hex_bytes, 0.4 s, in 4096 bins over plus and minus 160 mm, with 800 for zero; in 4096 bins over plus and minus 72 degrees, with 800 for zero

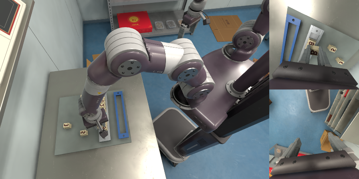R 302 577 707, 0 100 0, -76 0 -64, 94. L -157 712 219, -1 100 1, -93 0 -38, 27. Base. Camera 806, 1 86 51, 100 -1 0

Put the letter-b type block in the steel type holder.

8068037FE8008008000009647C48817FE801938FFF800800800
